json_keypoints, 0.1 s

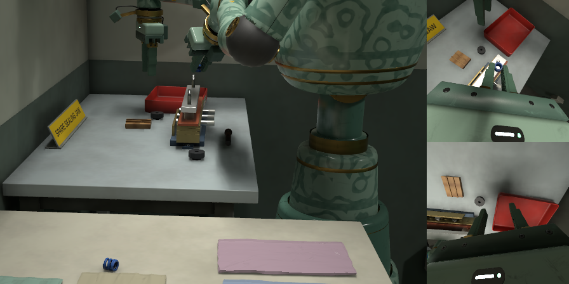R 448 -291 917, 1 -1 -100, 35 -94 1, 48. L 315 -167 949, 32 -63 -71, -89 -45 0, 16. Base. Camera 249 1390 1202, 2 -96 -27, -100 -2 3
{"right": {"points": [446.9, -289.2, 1037.4, 435.7, -258.5, 916.9, 459.5, -322.6, 917.8]}, "left": {"points": [276.1, -90.9, 1033.5, 299.0, -174.7, 948.8, 330.7, -158.5, 948.9]}, "base": [0.0, 0.0, 0.000]}

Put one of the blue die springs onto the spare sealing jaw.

{"right": {"points": [446.9, -289.0, 1037.5, 435.7, -258.3, 917.0, 459.5, -322.4, 917.9]}, "left": {"points": [277.2, -93.3, 1033.3, 306.9, -173.6, 948.6, 325.1, -164.3, 948.7]}}
